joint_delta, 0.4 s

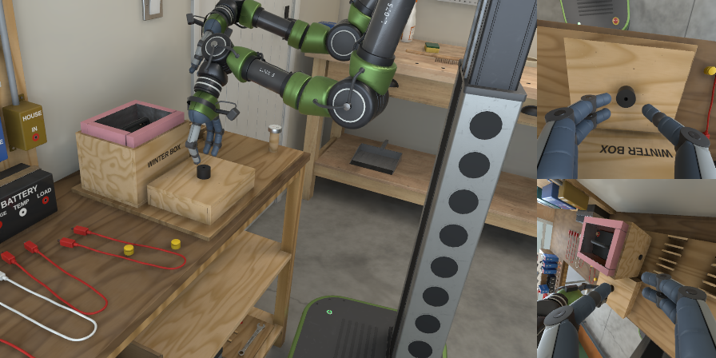R joints 0 18 87 78 -95 85, 601 -29 271, 19 61 -77, 27 -78 -56, 41, tips 0 -30 145, 12 29 147, -12 29 146. L joints -15 4 97 -41 -102 -93, 487 186 127, -1 1 -100, 16 99 0, 42, tips 0 30 145, 12 -29 146, -12 -29 146. Torso joints 753. Base. Camera 70 1191 642, 22 -86 -47, -96 -28 7

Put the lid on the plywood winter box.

R500500500500500500501t500500500i500500500m500500500 L502499452506538531500t500500500i500500500m500500500 B500500500
